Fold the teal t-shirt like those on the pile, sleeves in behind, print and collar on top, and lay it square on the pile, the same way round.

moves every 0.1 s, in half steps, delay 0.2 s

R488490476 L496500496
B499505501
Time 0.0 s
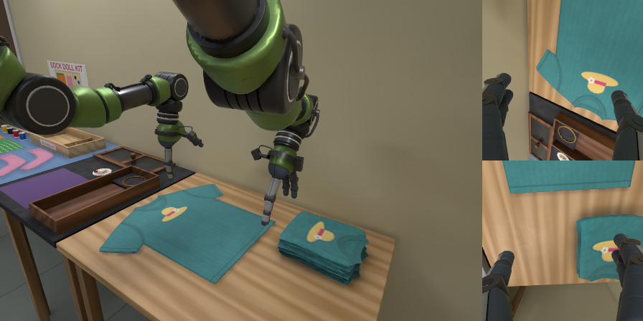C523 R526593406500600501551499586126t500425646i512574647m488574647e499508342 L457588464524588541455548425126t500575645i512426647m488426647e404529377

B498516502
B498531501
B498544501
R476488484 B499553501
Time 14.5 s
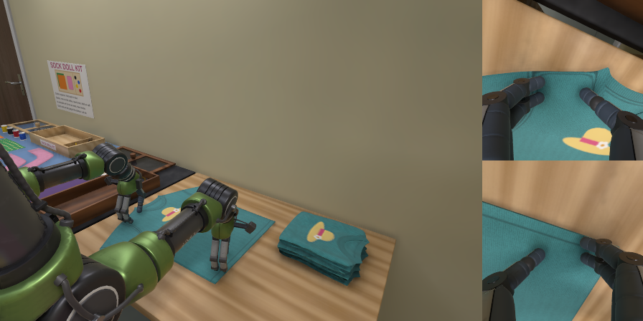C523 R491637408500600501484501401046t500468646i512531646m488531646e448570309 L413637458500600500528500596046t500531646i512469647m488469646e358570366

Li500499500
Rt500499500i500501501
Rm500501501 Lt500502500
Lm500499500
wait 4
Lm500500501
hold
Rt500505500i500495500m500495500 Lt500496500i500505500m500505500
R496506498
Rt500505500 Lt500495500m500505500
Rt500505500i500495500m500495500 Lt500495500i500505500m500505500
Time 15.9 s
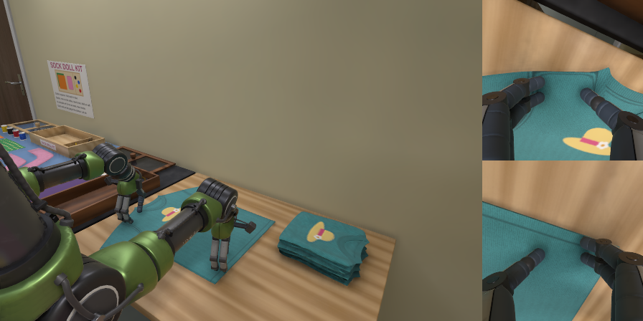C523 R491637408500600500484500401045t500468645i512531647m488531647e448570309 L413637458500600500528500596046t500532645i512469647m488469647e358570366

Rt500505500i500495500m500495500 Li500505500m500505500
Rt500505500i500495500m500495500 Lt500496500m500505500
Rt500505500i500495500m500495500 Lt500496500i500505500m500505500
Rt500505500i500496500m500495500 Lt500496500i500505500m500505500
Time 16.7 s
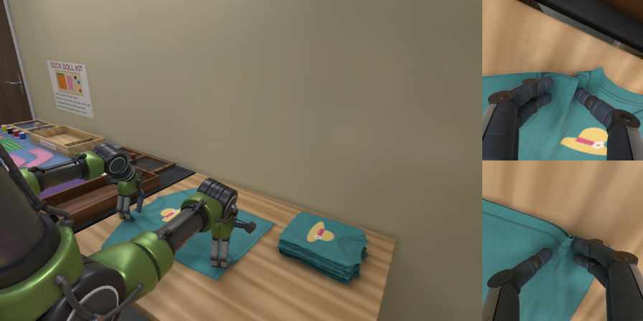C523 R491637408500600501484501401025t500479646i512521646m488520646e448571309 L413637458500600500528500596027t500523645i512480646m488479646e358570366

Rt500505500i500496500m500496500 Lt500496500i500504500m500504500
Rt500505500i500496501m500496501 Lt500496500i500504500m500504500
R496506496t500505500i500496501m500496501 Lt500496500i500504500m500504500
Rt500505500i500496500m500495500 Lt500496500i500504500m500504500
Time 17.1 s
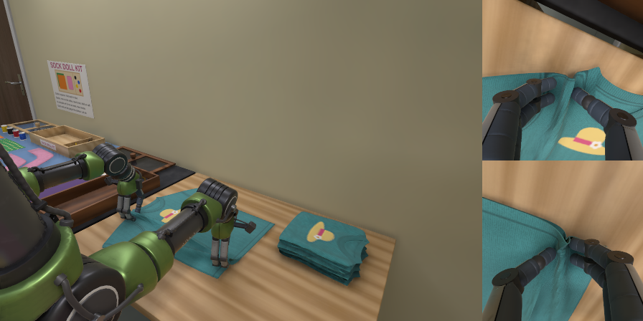C523 R491637408501600501484501401016t500483646i512516646m488516646e448570309 L413637458500600500528500596018t500519645i512484646m488483646e357570366

Rt500506500i500495500m500494500 Li500504500m500504500
Rt500506500i500495500m500494500 L496510498t500496500i500504500m500504500
Rt500506500i500495500m500495500 Li500504500m500504500
R498508496t500506500i500495500m500494500 L496508496t500497500i500504500m500504500
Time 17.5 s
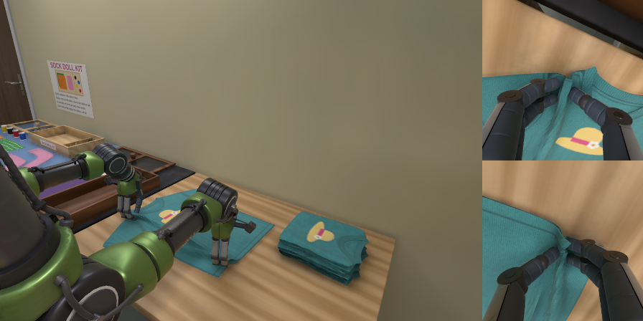C523 R491637408500600501484501401006t500488646i512512647m488511647e448571309 L413637458500600500528500596010t500515645i512488646m488487646e357570366

Rt500502500i500495500m500494500 Lt500497500i500504500m500504500
Rt500501499i500494500m500493499 Li500504500m500504500
R496508496i500494500m500497499 Lt500497500i500504500m500504500
Ri500493499 Lt500496500i500505500m500505500
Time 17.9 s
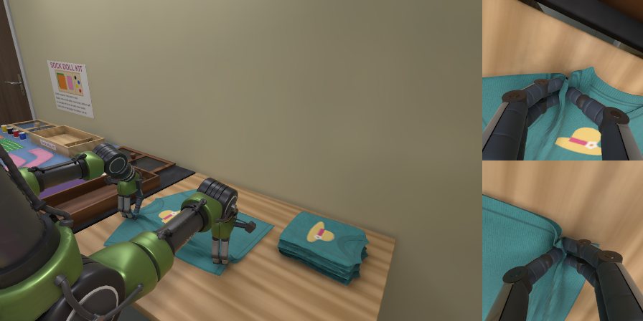C523 R491637408500600501484501401000t500492647i512508647m488508648e448570309 L413637457500600500528500596003t500512645i512492646m488491646e358570366

Rt500511495i500493496m500491496 Li500505500m500505500
R498506498t500521490i500487493m500484493 Lt500501500i500506500m500506500
Rt500528484i500481489m500478489 Lt500496498i500504498m500504498
L494510498t500486494i500511495m500511495
R496506498m500480489 L494508498t500477488i500517490m500517490
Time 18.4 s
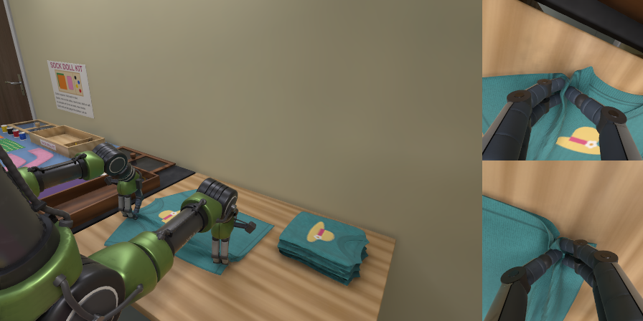C523 R491637408500600501484501401000t500492646i512505647m488504647e448571309 L414637457500600500528500596000t500512646i512496648m488494648e358570366

Lt500474486i500520489m500520489
R496506498
Lm500519490
L496508498
hold
hold
R496508498
hold
hold
R496506498
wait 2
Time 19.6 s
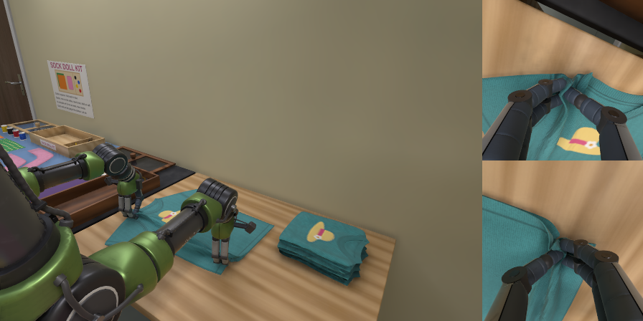C523 R491637408501600501484501401000t500492645i512505647m488504647e448571309 L414637457500600500528500596000t500510645i512497646m488496646e358570366

hold
hold
hold
hold
hold
R496508498 L494506498
hold
R496506498 L494508498
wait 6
R498500498 L494500498
R498492496 L494492498
R498480496498498500500 L494482498
R496470494 L494470498
R496458494 L496458496502502500500
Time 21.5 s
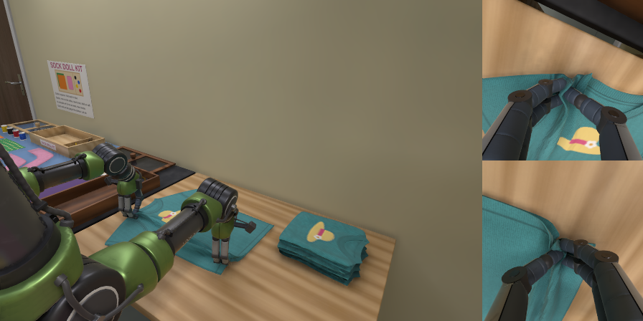C523 R491637408500600501484501401000t500493645i512505647m488504647e448571309 L413637457500600499528500596000t500510645i512497646m488496646e357570366

R496452494 L496452494
R498446494 L496446494
R496442494500498500500 L494444494
R496440494 L494442496
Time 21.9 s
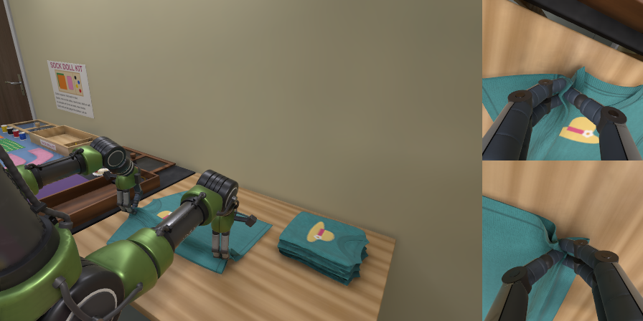C523 R491631407500600500485500401000t500493645i512505647m488504647e448571308 L413631457500600500529500596000t500510645i512497646m488496646e357570365

R496440494 L494440494502498500500
R496440492502498500500 L494440494
R496440492 L496440492502498500500
R496440490502498500500 L494440490502498500500
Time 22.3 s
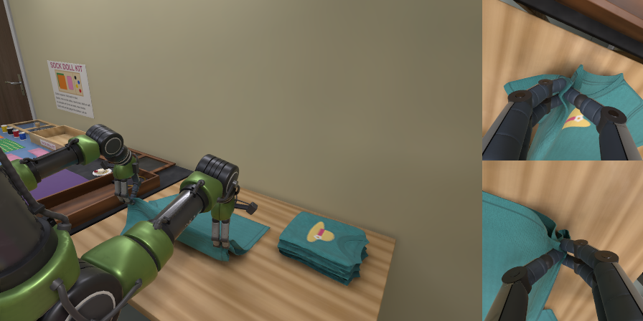C523 R491621406500600500486500401000t500493645i512505647m488504647e447571308 L413622457500600501529499596000t500510645i512497646m488496646e356570364

R494440492502498500500 L494440490504498498500
R494442492504498500500 L494442490
R494446492504498500500 L494446492504496498500
R494452490504498500500 L496452492
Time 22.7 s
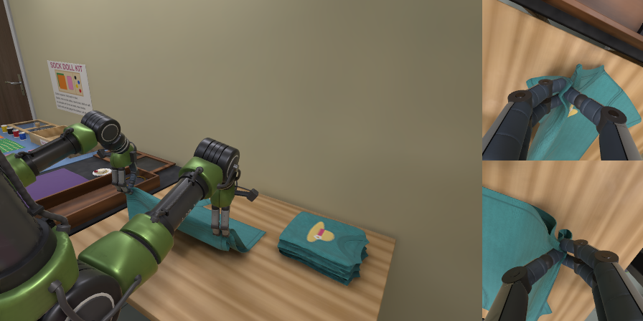C523 R491611405500600501487502401000t500493645i512505647m488504647e447571307 L412612455500600502528498596000t500510645i512497646m488496646e356571363

R496458492 L496458492
R496466492502498498500 L496466494502498500500
R496472494502498498500 L496474494502498500500
L496484496
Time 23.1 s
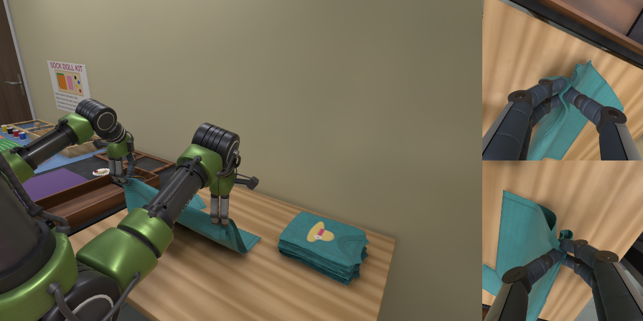C523 R491603404500600504488504401000t500493645i512505647m488504647e447571307 L412603454501600504526496596000t500509645i512497646m488496646e356571363

L496492496
R496498498
hold
hold
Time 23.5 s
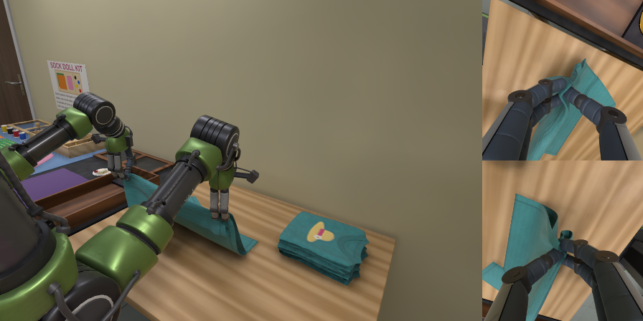C523 R491600404501600505489505401000t500493645i512505647m488504647e447571307 L412600454501600505525495597000t500510645i512497646m488496646e356571363

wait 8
R496494498 L496494498
R494486496502500500500 L496486496
R494476494502498500500 L494478494502498498500
R494470490502498500500 L494472490
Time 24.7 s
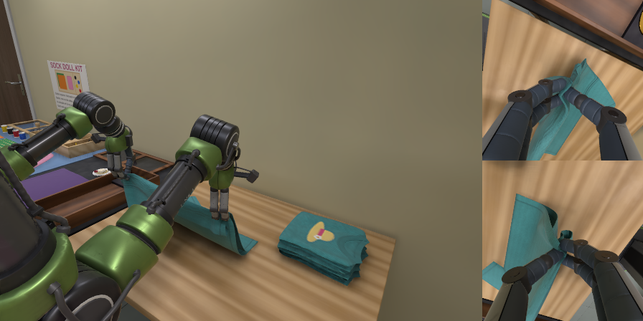C523 R491599403501600505489505401000t500493645i512505647m488504647e447571307 L412599453501600505525495597000t500510645i512497646m488496646e356571363

R494464488502498500500 L492466488
R494458488502498500500 L494460488502498500500
R494454488502496500500 L494454488504498500500
R494448488504496500500 L494450488
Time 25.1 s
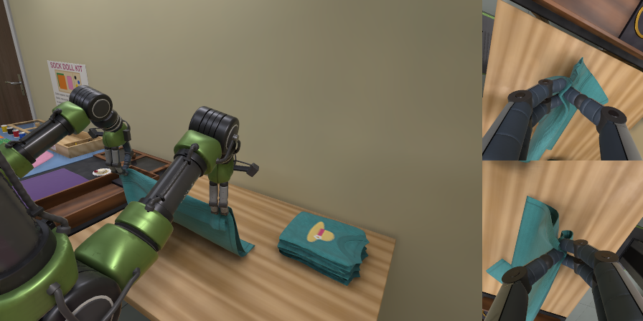C523 R490594402501600506490506401000t500493645i512505647m488504647e447571307 L412594452501600506525494597000t500509645i512497646m488496646e356571363

R492442486504496500500 L492444486504496498500
R492438484504496500500 L492438484
R492434482504496498500 L490434482504496498500
R492432482504496498500 L490432482
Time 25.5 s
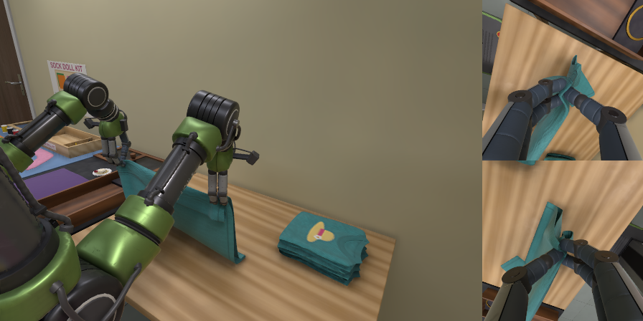C523 R490585400500600508492508401000t500493645i512505647m488504647e448571307 L411586450502600508523492597000t500509645i512497646m488496646e357570363

R492430482504496500500 L490432482504496500500
R492430482504494500500 L492430482504496500500
R492430482 L492430482504496498500
R490430482504494500500 L492430482504496498500
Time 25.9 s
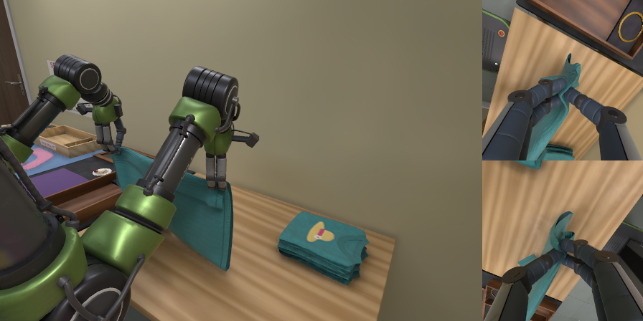C523 R489574398501599511494511401000t500493645i512505647m488504647e449570309 L410574448502599510521490597000t500509645i512497646m488496646e358570365

R490430482 L490430482504496498500
R490430482504496500500 L490430482504496500500
R492430482504496500500 L492432482504496500500
R492432482504494500500 L492434484
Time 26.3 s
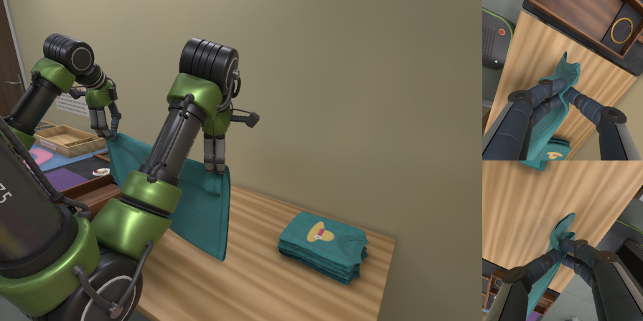C523 R488563395500599513497513401000t500493645i512505647m488504647e452569312 L410563445503599513519487597000t500509645i512497646m488496646e361569367

R492436484 L492438484504496498500
R492440484502496500500 L492442486
R492446486502496500500 L492448486
R492450486504496500500 L492452488502498500500
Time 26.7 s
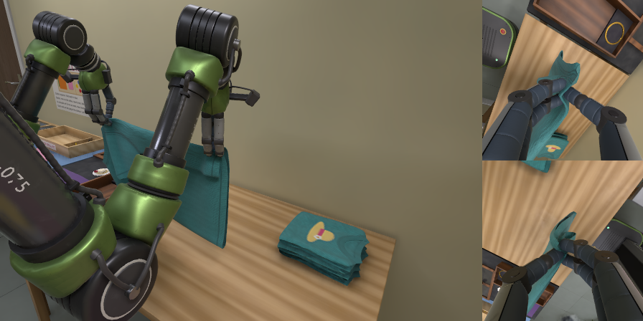C523 R487552393500599515500515401000t500493645i512505647m488504647e455567317 L409552443503599515517485597000t500509645i512497646m488496646e365566371

R494458488 L492458488502498500500
R494462490502498500500 L494462490
R494468492 L494468490502498500500
R494474494502498500500 L494474492502498500500
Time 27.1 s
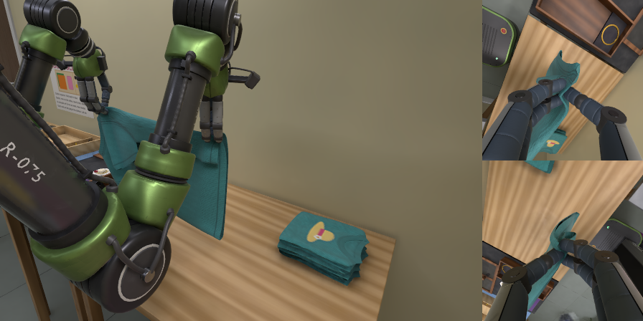C523 R487544391499599517501517401000t500493645i512505647m488504647e459565321 L408544441503599516516483597000t500509645i512497646m488496646e369564375

R494482494
L496492496
hold
hold
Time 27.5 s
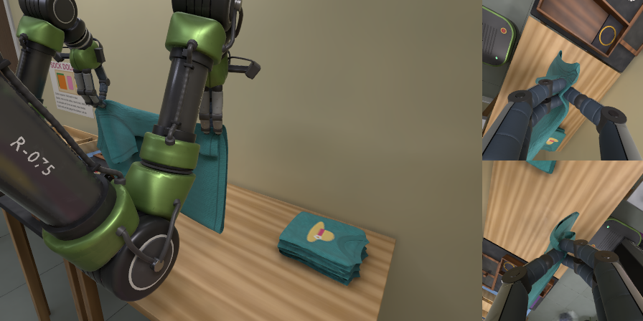C523 R486540390499598518502518402000t500493645i512505647m488504647e461563324 L408540440503598517515483597000t500509645i512497646m488496646e371563377

hold
R496500500
hold
L494500500
R494498500
hold
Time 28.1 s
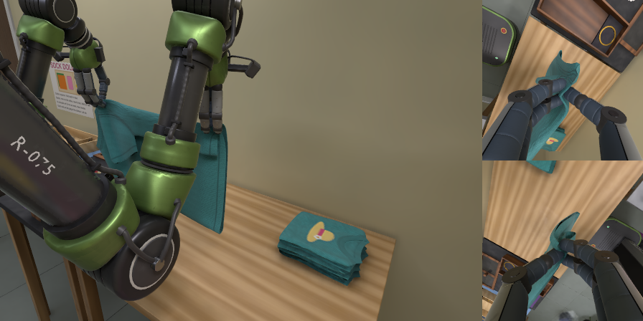C523 R486540390499598518502518402000t500493645i512505647m488504647e461563324 L408540440503598517515483597000t500509645i512497646m488496646e372562377

L496500500
L496500500
hold
hold
R492502492500498500500 L492502492500498500500
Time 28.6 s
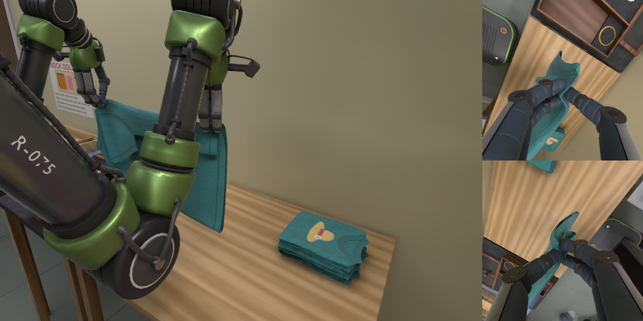C523 R486540390499598518502518402000t500493645i512505647m488504647e461563324 L408540440503598517515483597000t500509645i512497646m488496646e372562377

R488504484 L486504482
R482506474500496498500 L482506474500496500500
R480508468500494498500 L478508468500494500500
R478510464500492498500 L476512464500494500500
R476512462498492500500 L474512460500492500500
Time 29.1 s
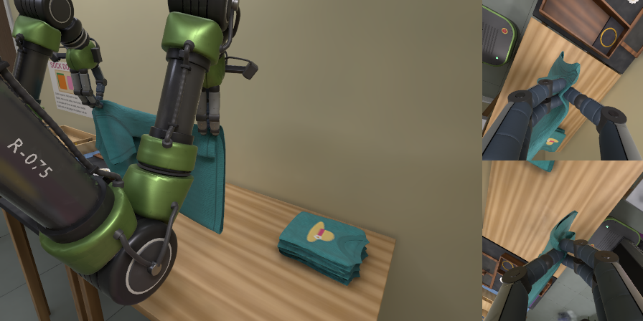C523 R485541388499598518504518402000t500493645i512505647m488504647e460564323 L407541438502598517514483598000t500509645i512497646m488496646e371563376

R474514462498492500500 L474516458500492500500
R474514462500492500500 L474516458500492500500
R476518462500492500500 L476518460500492500500
R476518464 L476520464500492500500
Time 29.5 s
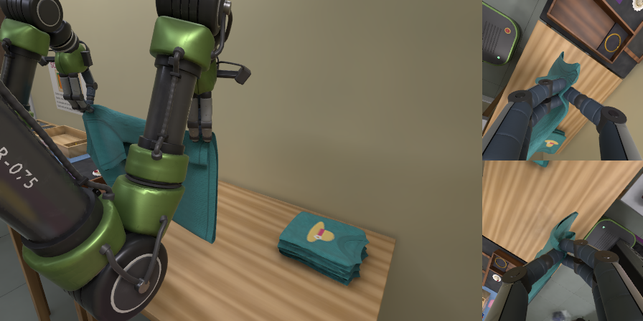C523 R481543382499598517508518402000t500493645i512505647m488504647e458566319 L403542431502598518510482598000t500509645i512497646m488496646e369566371

R480520468498494500500 L478520468
R482520474 L482520474500496500500
R486520482 L486520480500496500500
R490522488 L490522486
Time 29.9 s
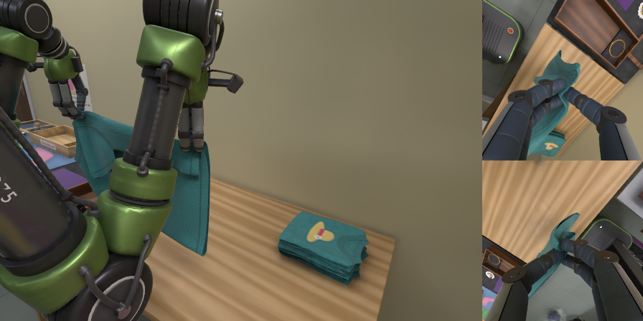C523 R478545376498598517511518402000t500493645i512505647m488504647e455568313 L400545426501598518506482598000t500509645i512497646m488496646e365568366

R494520496 L494522494
R498522502 L500522502498500500500
R504520512 L504522514
R510520522498502498500 L510522524498502500500
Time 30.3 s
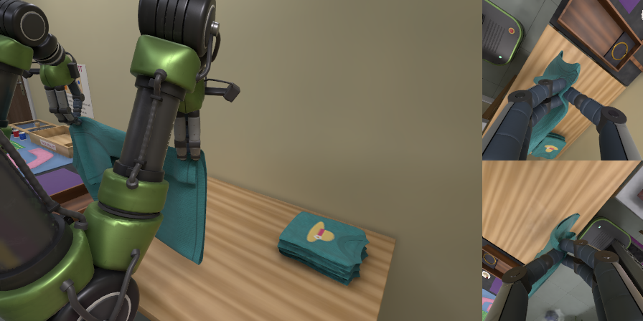C523 R477549375498599517512517402000t500493645i512505647m488504647e452570309 L399549424501598518504482598000t500509645i512497646m488496646e362570362

R514520532498504498500 L514522532498504500500
R518520538 L518522538
R520522542498506500500 L522522542498504498500
R525522546498506500500 L523522544498504500500
